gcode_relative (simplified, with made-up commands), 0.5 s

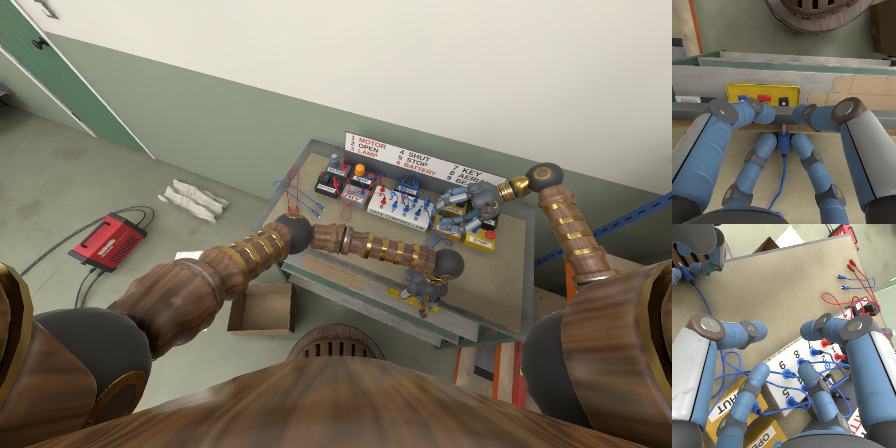R 535 -368 216, 0 71 -70, 100 0 0, 58, tips 0 -39 179, 39 0 179, 0 39 179, -39 0 179. L 324 -294 38, 0 1 -100, -42 91 1, 33, tips 0 27 179, 27 0 179, 1 -26 178, -26 0 179. Base. Head 0 60. Camera 102 -5 919, 50 0 -87, 0 -100 0

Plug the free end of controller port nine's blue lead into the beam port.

T1 G91 G1 X-0.2 Y-0.1 Z-0.4 A0.0 B0.0 C0.0 S57.9
T2 G91 G1 X-0.5 Y-0.2 Z0.8 A0.0 B0.0 C0.0 S8.9
T2 M100 (thumb) 0.0 -12.8 -3.5
T2 M100 (index) -16.6 0.1 -5.7
T2 M100 (middle) 0.3 15.4 -5.4
T2 M100 (ring) 15.9 0.2 -5.8
